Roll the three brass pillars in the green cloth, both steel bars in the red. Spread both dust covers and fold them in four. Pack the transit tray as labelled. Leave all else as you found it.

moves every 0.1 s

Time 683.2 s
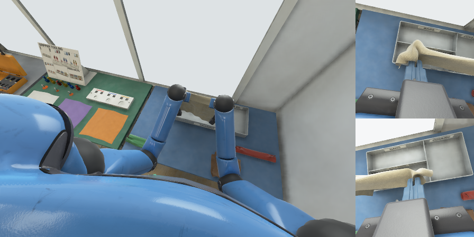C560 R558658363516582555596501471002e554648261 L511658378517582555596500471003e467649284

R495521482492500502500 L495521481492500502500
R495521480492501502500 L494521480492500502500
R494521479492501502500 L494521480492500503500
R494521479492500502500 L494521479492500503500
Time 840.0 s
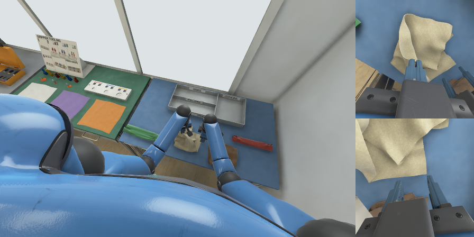C560 R545717340500600500532500595051e554647261 L509703344500600500597500523003e466651277

R491507499501498500500 L498500500
R491508499 L498500501
R492507499500499500500
R494507500 L499499500
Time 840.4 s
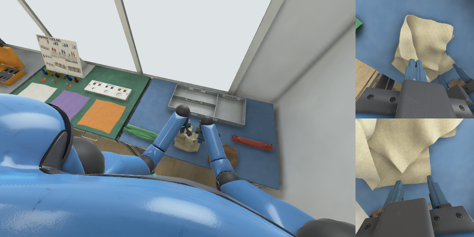C560 R541720339500600500530500596051e553647261 L509703344500600500597500523003e465651277

R496508500
R498507500
R500506500 L500500500
R500504500
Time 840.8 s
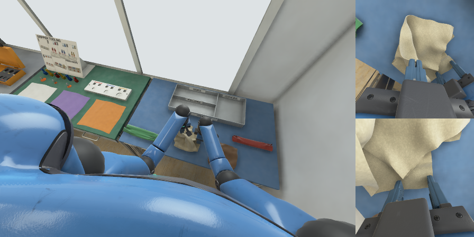C560 R540724339500600500529500596051e552647262 L508703344500600500597500523003e465651277

R500503500
hold
hold
hold
R500501499
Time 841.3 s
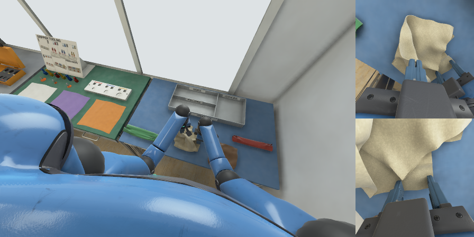C560 R540725340500600500529500596051e552647263 L508703344500600500597500523003e465651277

R500502499
R500503500
R500504500
R500504499
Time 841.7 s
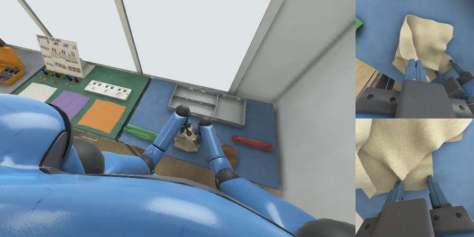C559 R540725340500600500529500596051e552647264 L508702345500600500597500523003e465651278

hold
hold
hold
R500504499500500500496
R500504498
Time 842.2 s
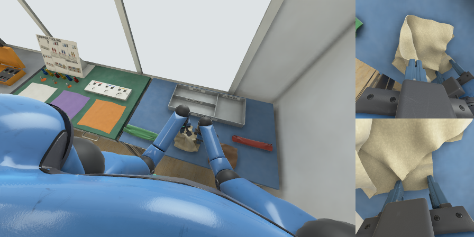C559 R540725340500600500529500596051e552647263 L508703345500600500597500523003e465651278

R499503496500500500490
R499504495
R499504496500500500490
R499504496
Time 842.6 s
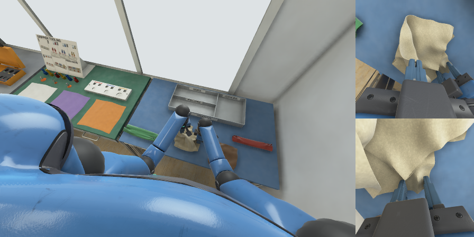C559 R540725339500600500529500596036e552647262 L508702345500600500597500523003e465651278

R499504496500500500495
R499504495
R500504496500500500495
R499504495
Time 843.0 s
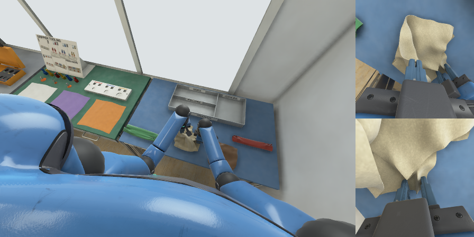C559 R539725337500600501529500596026e552648261 L508703345500600500597500523003e465651278

R499504495500500500493
R499504494
R500504495499500500495
R499504495
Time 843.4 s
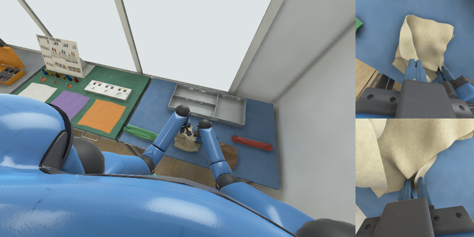C559 R539725336500600500529500596015e552648259 L508702345500600500597500523003e465651278

R499504495500500500493
R498504492500500500493
R499504493
R499504495
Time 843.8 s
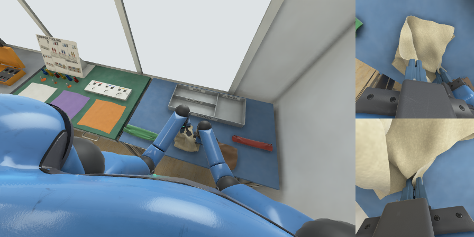C559 R538725334500600501529499596008e552649257 L508702345500600500597500523003e465651278

hold
hold
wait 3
R500502497
R500500497
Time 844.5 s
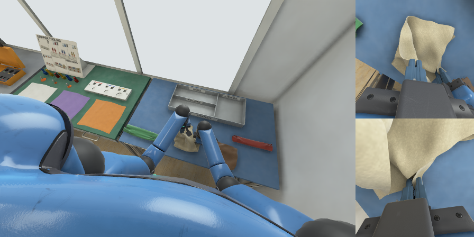C559 R538725334500600501529499596007e552649257 L508703345500600500597500523003e465651277

R500498498
R500496500500500500495
R500494500
R500495500
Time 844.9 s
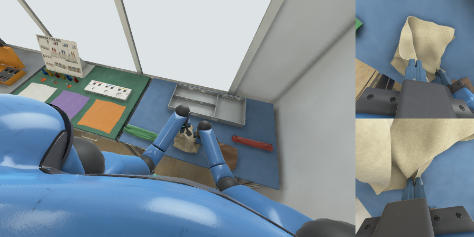C560 R538723333500600500529500596003e552649256 L508702344500600500597500523003e465651277

R500497500
hold
hold
hold
R500497500500501500500 L499499500500499500500
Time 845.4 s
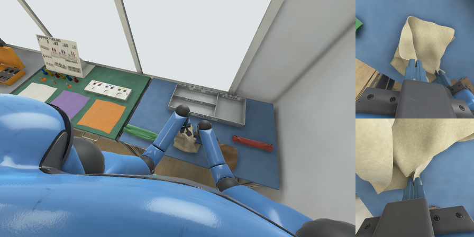C560 R538723333500600500529500596002e552649256 L508703344500600500597500523003e465651277

R500494501501503500500 L499497501501497500500
R500489502502506500500 L498494502501494499500
R500485502502509500500 L496492502502492498500
R500481503503512500500 L495490503503490498500
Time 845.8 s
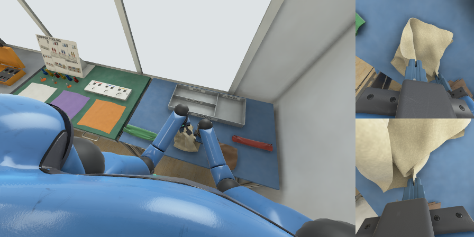C560 R538718334500600503538498593002e553650255 L507700345501600502595498531003e464651277

R500478504504514500500 L495489504503488499500
R500477504504515500500 L494488504503488499500
R501477504503515500500 L494488504504488498500
R501476504503515499500 L494489504504488498500
